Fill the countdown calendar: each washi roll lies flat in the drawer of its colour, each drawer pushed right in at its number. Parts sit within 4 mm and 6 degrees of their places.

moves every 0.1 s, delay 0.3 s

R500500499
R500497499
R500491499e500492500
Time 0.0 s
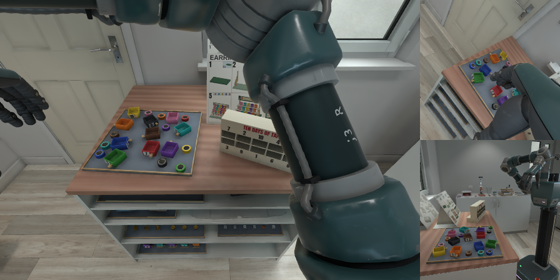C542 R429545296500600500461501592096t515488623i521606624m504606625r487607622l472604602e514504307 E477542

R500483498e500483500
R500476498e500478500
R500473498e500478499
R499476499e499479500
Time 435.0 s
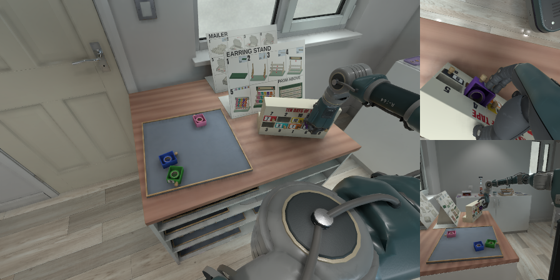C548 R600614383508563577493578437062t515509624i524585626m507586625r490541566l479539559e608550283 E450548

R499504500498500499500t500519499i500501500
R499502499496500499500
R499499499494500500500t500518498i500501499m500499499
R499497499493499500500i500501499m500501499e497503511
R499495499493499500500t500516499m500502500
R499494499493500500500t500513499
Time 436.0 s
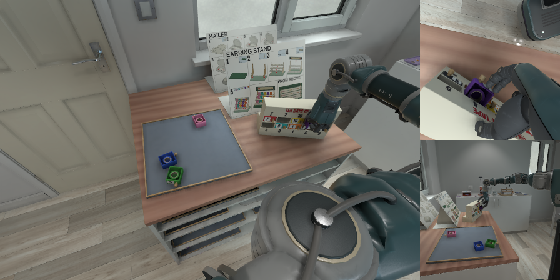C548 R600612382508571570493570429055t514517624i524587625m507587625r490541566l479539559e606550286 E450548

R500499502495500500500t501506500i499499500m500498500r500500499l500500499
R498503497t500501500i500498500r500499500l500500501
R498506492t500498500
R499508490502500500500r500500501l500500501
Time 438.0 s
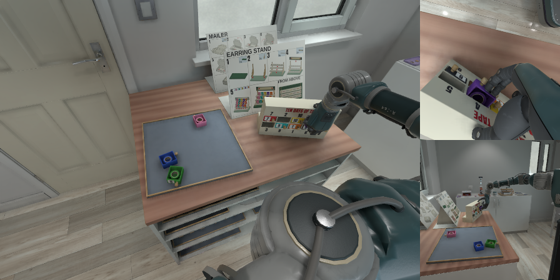C548 R601615384508556583495583445060t515506624i524581625m506582625r490540566l479539560e609551281 E450548

R499506501t502536493m500494500
R499506500501500499500
Rm500494500
Rt501534493m500494500
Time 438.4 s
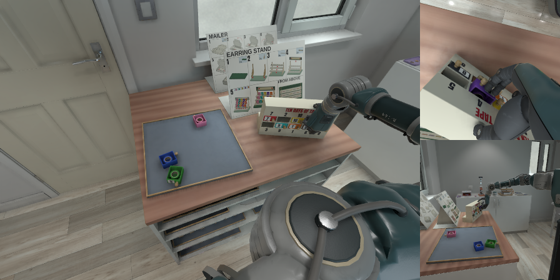C548 R601615385508548587496588452056t515510624i524580625m506582625r490540566l479539560e609553278 E450548

R499506499499500500500m500493500
R499506499500500500500m500493499
R499506500502500500500
R500506500504500499500t501533494
R500506501506500499500i499499500m500493499
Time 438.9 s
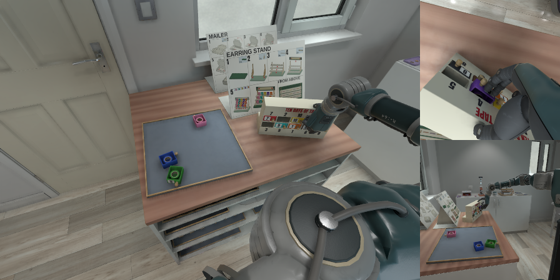C548 R601615385508547588496588453055t515510624i524579626m506581626r490540566l479539560e609554278 E450548

R499506501507500499500
R499506501507500499500t502531494
R500506500507500498500m500494499
R500506500508500498500i501501500
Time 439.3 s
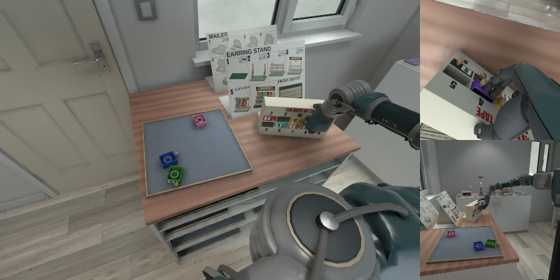C548 R601615386508542591496591458053t514512624i524579625m506580625r490540566l479539560e610555275 E450548

R499506500508500499500t501529494m500496500
R499506500507500499500
R499505500504500499500t501528494m500498500
R499505500502500500500
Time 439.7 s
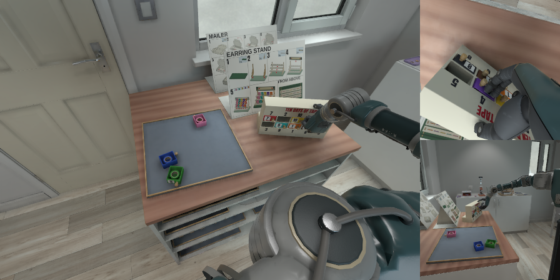C548 R601615387509531595498595469050t514514624i523578625m506578625r490540566l479539560e610557272 E450548

Rt502527495i500501500m500499501
hold
Rt502526495m500500501
R500504499
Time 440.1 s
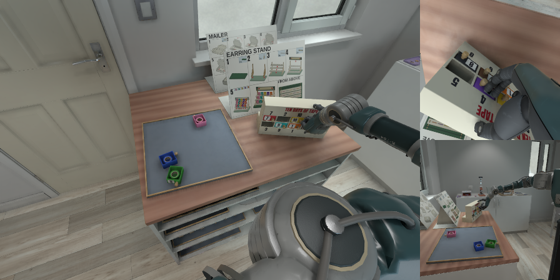C548 R601615387509525596498597475049t514514624i524579625m506577625r490540566l479539560e610559270 E450548

R499503498498501500500m500501501
R500501498496501500500t502525495
R500499497494500500500
R499497496493500500500m500501500
R499494495491500500500t502521496
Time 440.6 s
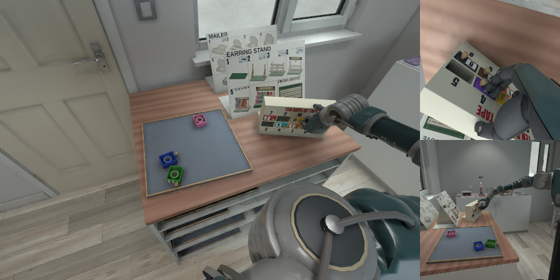C548 R601615387509525596498597475049t514515625i524580625m506578625r490540566l479539560e610558270 E450548

R499492492488501501500t502519496
R499491490484501501500t501515497
R498490489482500502500t501510498e497488515
R496489490481499502500t501504499e496492519
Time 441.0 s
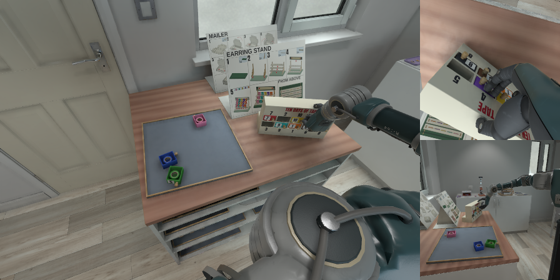C548 R601613386509534593498594466043t515521624i524580625m506579626r490540566l479539560e610554272 E450548

R488491490482497500500t500488502i500501500m500502500
R475496487485493498500t499478503i500504500m500505500
R464501485488489496500t499480502m500504500
R457505484490486495500t499487501
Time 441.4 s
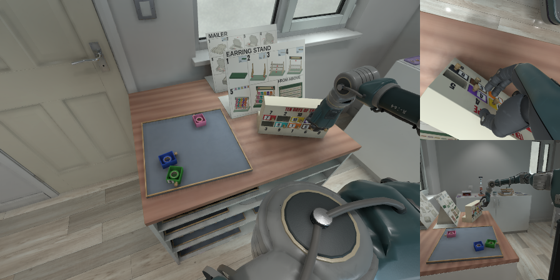C548 R600610381508556582495583444031t516534622i524580625m506579626r490540566l479539560e609549277 E450548

R453507484491484494500e495495516
R451508483492484493500t500498500e494499519
R450508483492484493500
R450508483492484492500
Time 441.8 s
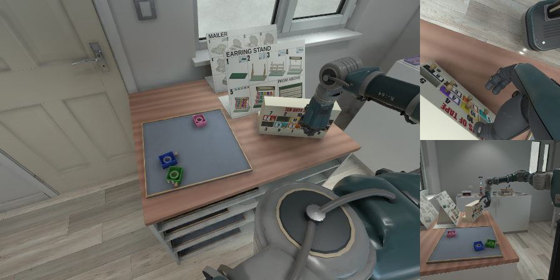C548 R587611375500571571509570429057t515512625i524583625m507583625r490540566l479539560e607544283 E450548

R450508483492485492500
R449508483493485491500e485505534
R449508483494484491500
R449508482495484491500
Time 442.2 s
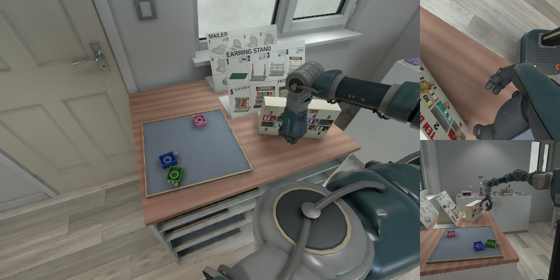C548 R567615367493579561533560427059t515510625i524584625m507584625r490540566l479539560e604543291 E450548

R448509481495485490500
R447509481495485490500
R447509481496485490500
R448508481497485489500
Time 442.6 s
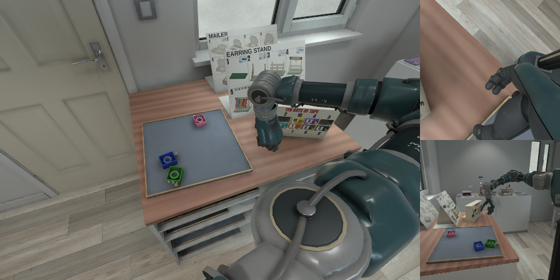C548 R546618359491585551556547432059t515510625i524584625m507584625r490540566l479539560e597545306 E450548

R447508481498486489500
R447509480499486489500
R447509480500486489500
R448509480500486489500e436522528
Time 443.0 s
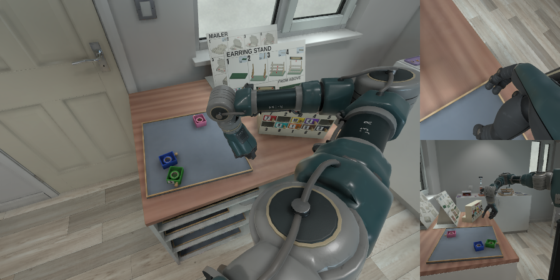C548 R524622351494589544576533444059t515510625i524584625m507584625r490540566l479539560e581552325 E450548

R448509479501486490500e431513523
R448509479502486490500e426500519
R448509479503486490500e423493513
R448508480503487490500e421491505
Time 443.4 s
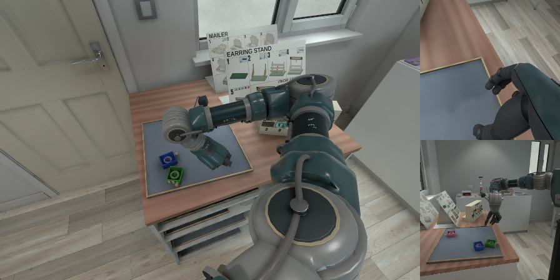C548 R503626343499590543590519461059t515510625i524584625m507584625r490540566l479539560e556563339 E450548

R453508481503488491500e428491498
R463507484503490493500e442490494
R477504489502494496500e462489494
R490501495
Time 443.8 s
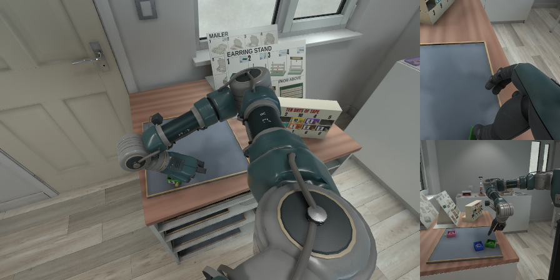C548 R481630335504588547598506480059t515510625i524584625m507584625r490540566l479539560e523562344 E450548

hold
hold
hold
hold
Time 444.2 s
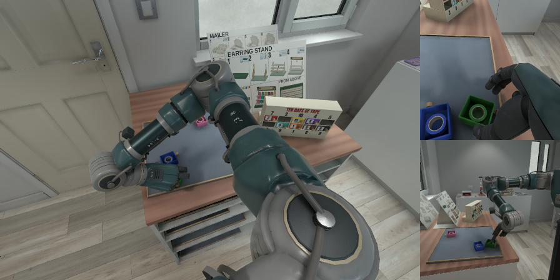C548 R471632331506587550599499490059t515510625i524584625m507584625r490540566l479539560e506559342 E450548

hold
R501500498
hold
hold
R500499498
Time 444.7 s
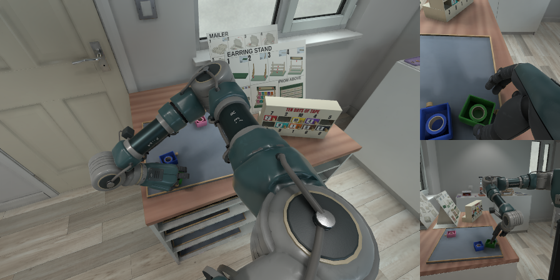C548 R470632331506587549599499490059t515510625i524584625m507584625r490540566l479539560e505559342 E450548

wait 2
R500502499
R500505499e496497499
R500510498e491492498
R499514498e490492498
R500516498e489495497
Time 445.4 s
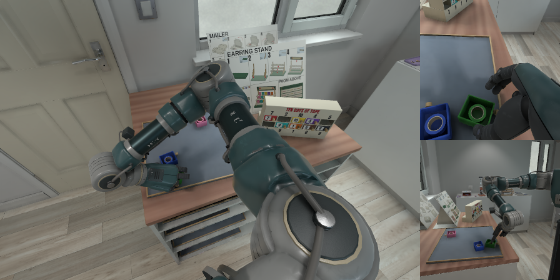C548 R471632331505587549599500490059t515510625i524584625m507584625r490540566l479539560e505559342 E450548

R501516498t500502500i500497500m500497500
R500511498t500508500i500492500m500491500
R500508498t500501500i500499500m500499500
R500503499t501507499i500497500m500497499r500500499l500500499
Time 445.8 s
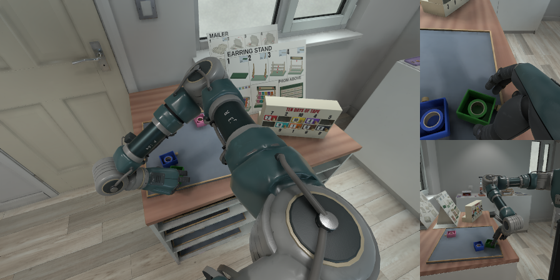C548 R471638331506587550599499490059t515510625i524584625m507584625r490540566l479539560e501556341 E450548

Rt500501500i500497500m500497500
Rt500504500i500495500m500495500
Rt500499500i500495500m500501500
Rt500506499i500498499m500498499
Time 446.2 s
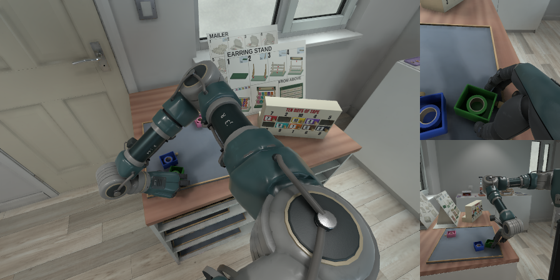C548 R471642330506587550599499490050t515515625i524580625m507579625r490540566l479539560e500558341 E450548

Rt501515498i499495499m500494498r500501498l501500498
Rt502523496i499491499m499490498r500500497
Ri499490499r500500497l501500497
Rt502522495i499488498m500488497r500500497
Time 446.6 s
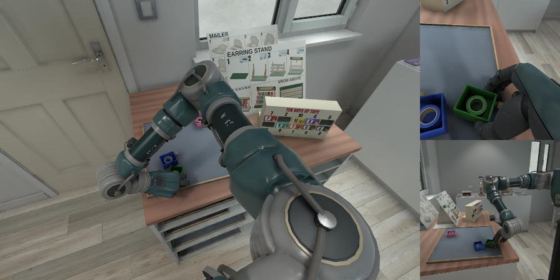C548 R471642331506587549599499490047t515515624i524576625m507577625r490540566l478539559e500558341 E450548

R500495498r500500497l501500498
R500489499r500500497l500500498
R500479499r500500497l500500498
R503473499
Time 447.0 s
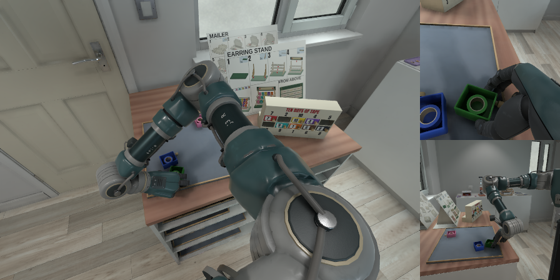C548 R471642331506587549599499490043t515518624i524576626m506576625r490540562l479539556e500558341 E450548

R513475502r500501498l500501498
R527481505
R541489508
R550494510m499489497r499501499l500501499
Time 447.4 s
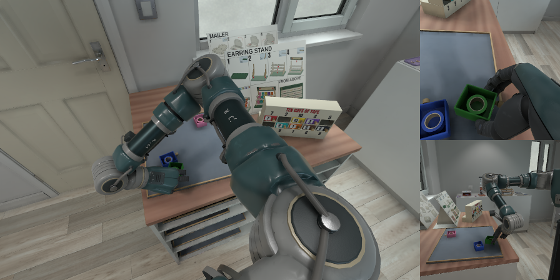C548 R471634331505587549599500490043t515518624i524576625m507576625r490540559l479539554e502554342 E450548

R554497511
R554497511e559495500
R552497511r500501499l500501499e559497495
R551497511e562501490
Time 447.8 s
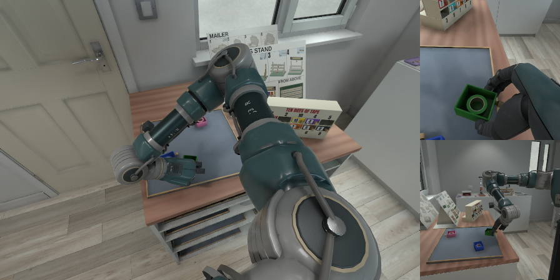C548 R486629334505587549600500490043t515518624i524576625m507576625r490541557l479541552e519550345 E450548

R548497510e562504486
R545497509e561509481
R540498508e559514477
R538498507e555515472
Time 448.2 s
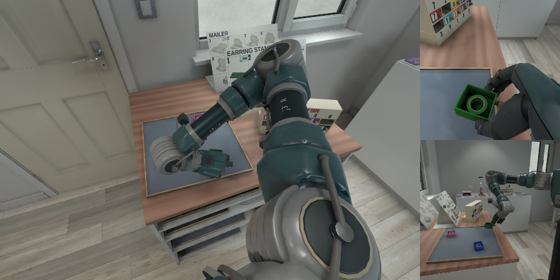C548 R508627340505587549600500490043t515518624i524576625m506576625r490542556l478542551e544548343 E450548

R536497507
R535497507e546509469
R534497507
R534498507
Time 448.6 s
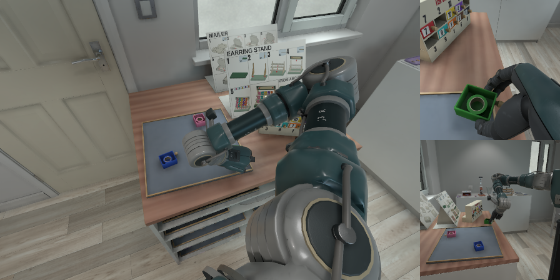C548 R526626344505587549600500490043t515518624i524576625m506576625r490542556l478542551e568553334 E450548

R536498507e534496467
R538497508
R543496510
R547496511
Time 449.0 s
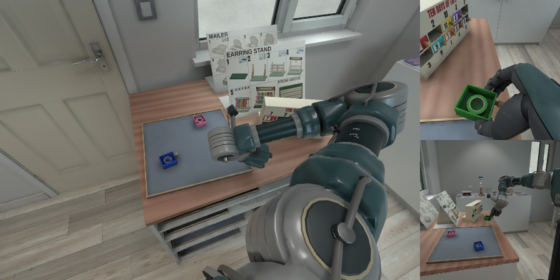C548 R540626348505587549599500490043t515518624i524576625m506576625r490542556l478542551e586558320 E450548

R550497510e522475461
R552497511e519473462
R553496512e516480462
R553496512t501521495r500501500e514490462
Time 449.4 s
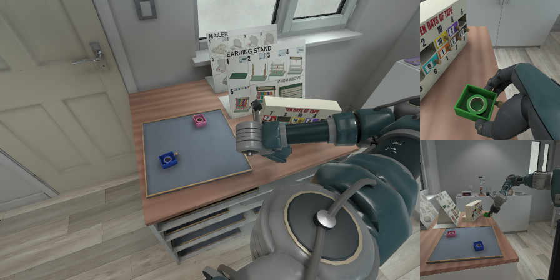C548 R558625352505587549599500490043t515518624i524576625m506576625r490542556l478542551e599554304 E450548

R553497511e509490469
R553497512e507491473
R553496512e505493477
R552497512e504495481
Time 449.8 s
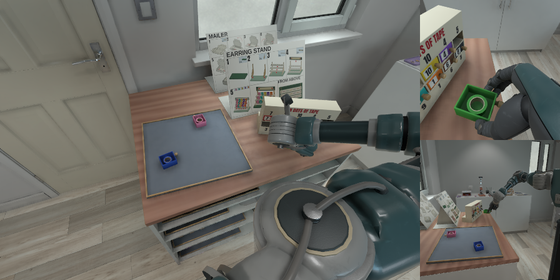C548 R580624358505587549599500490043t515518624i524576625m506576625r490543556l478542551e606545288 E450548

R549497512e502496489
R543497513e501498495
R527498514
R511499515
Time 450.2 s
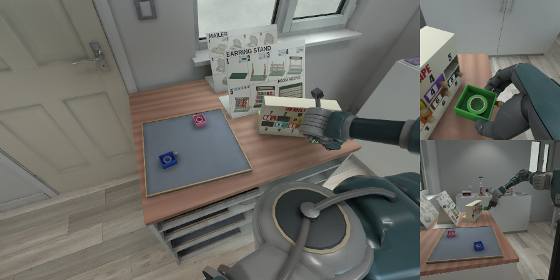C548 R603622363505587549600500490043t515518624i524576625m506576625r490543556l478542551e608542277 E450548

R501499513
R499499509
hold
hold
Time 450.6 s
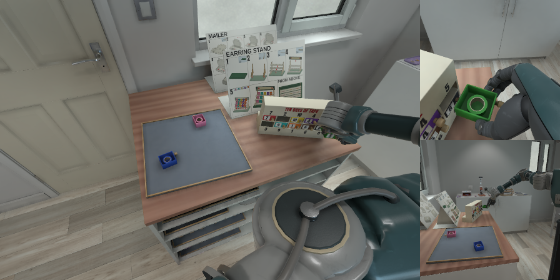C548 R615622369505587549600500490043t515518624i524576625m506576625r490543556l478542551e608541278 E450548

hold
hold
hold
R498499501
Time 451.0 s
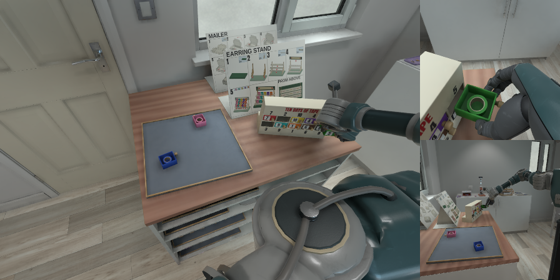C548 R616622371505587549599500490043t515518624i524576625m506576625r490543556l478542551e607542279 E450548

hold
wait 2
R499501500501500499500
R498503501
R498502502501500499500
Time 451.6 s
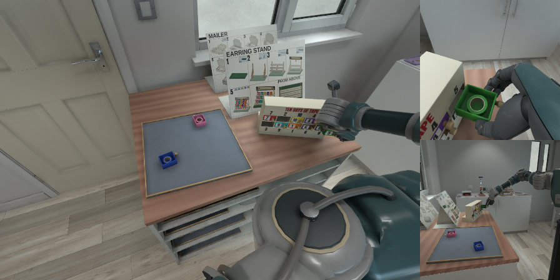C548 R615622372505587549599500490043t515518624i524576625m506576625r490543556l478542551e607542280 E450548

R499500503
R499499503
R499500504
R499500505
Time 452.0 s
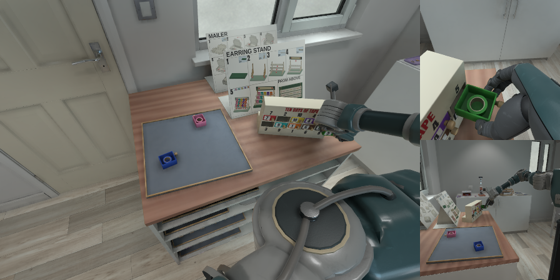C548 R615623373506586551599499490043t515518624i524576625m506576625r490543556l478542551e607542280 E450548

R499499505
R499499503
hold
hold
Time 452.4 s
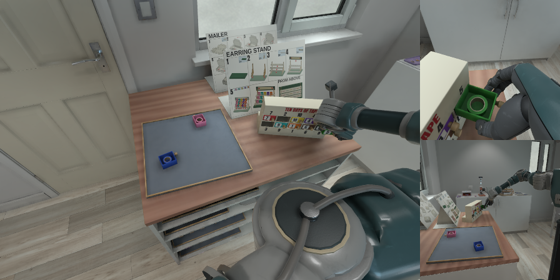C548 R616623374507586550599499490043t514518624i524576625m506576625r490543556l478542551e607543282 E450548

hold
R498499501
R498499499
R498499496
R497499493
R497499491e502503494
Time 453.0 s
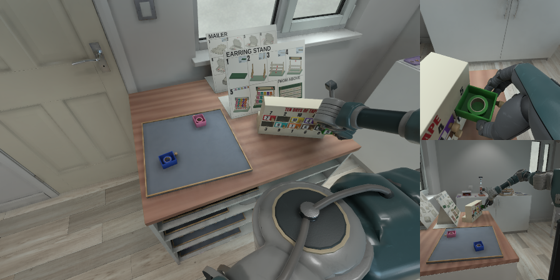C548 R616623375506586550599499490043t513518624i523576625m506576625r490543556l478542551e607543283 E450548

R497499492e502502494
R498499497
R499500501
R499500502
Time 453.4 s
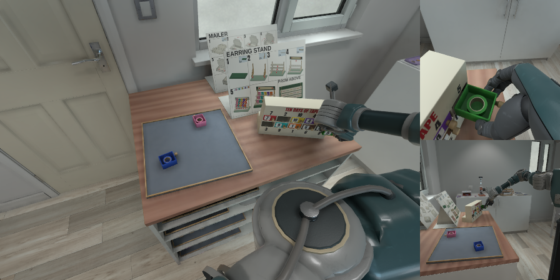C548 R615623372507586551599499490043t515518624i524576625m506576625r490543556l478542551e607542280 E450548

hold
hold
R499499501501500500500
R500499503
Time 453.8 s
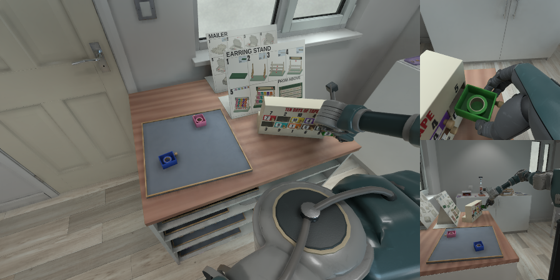C548 R615623372506586551599499490043t515518624i524576625m506576625r490543556l478542551e607543280 E450548

R500499504
R500499505
R499499505
R499499505
hold
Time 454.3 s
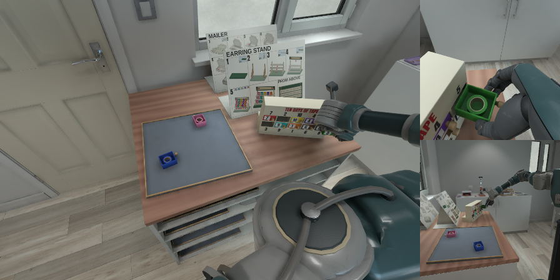C548 R615623373506586551599499490043t515518624i524576625m506576625r490543556l478542551e607543281 E450548

Rt504522496
hold
hold
hold
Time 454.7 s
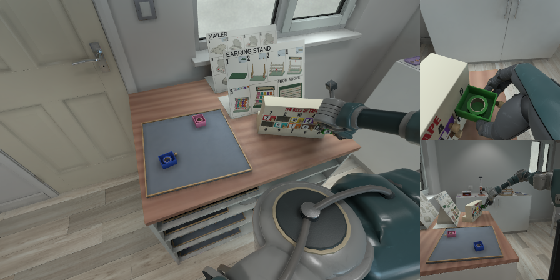C548 R616623375506586551599499490043t514518624i523576625m506576625r490543556l478542551e607543282 E450548

hold
R498500503
hold
R498500503
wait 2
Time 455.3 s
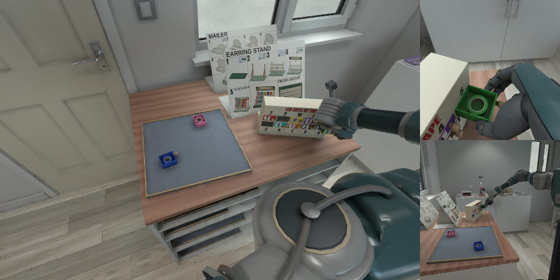C548 R616623375507586551599499490043t514518624i523576625m506576625r490543556l478542551e607543283 E450548

Rt503517497i499491499m500491498
Rt501506500i500497500m500497500
Rt500499500i500501500m500501500
Rt500499500i500501500m500501500
R498499502t500499500i500502500m500502500
Rt501498500i500502500m500502500
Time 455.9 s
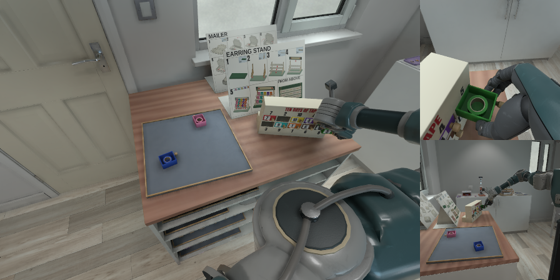C548 R616623375507586551599499490045t514517624i523576626m506576625r490543556l478542551e607543283 E450548

Rt501495500i500505500m500504500r500499501l500499501
Rt501496500m500504500r500500503l500500503
Ri500502500m500502500r500498506l500499504
Rr500499503l501497504
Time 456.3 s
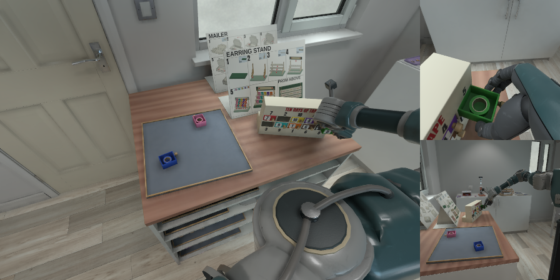C548 R616623376506586551599499490050t514515624i523579625m506579625r490543556l478542551e607543283 E450548

Rr500497504l501498505
R499494499r500498503
R500488499500501501500r500499503
R503486499498502504500t500501500r500500502l500500502
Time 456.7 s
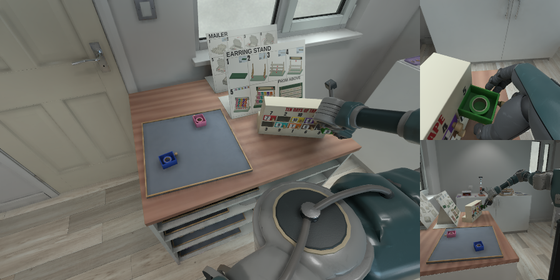C548 R616623376506586551599499490056t515511624i523582626m506582625r490541561l478539556e607543283 E450548

R508489499496504508500
R512494499494505512500r500501501e500502501
R514499500493506513500r500501501e500506503
R512503501494505511500
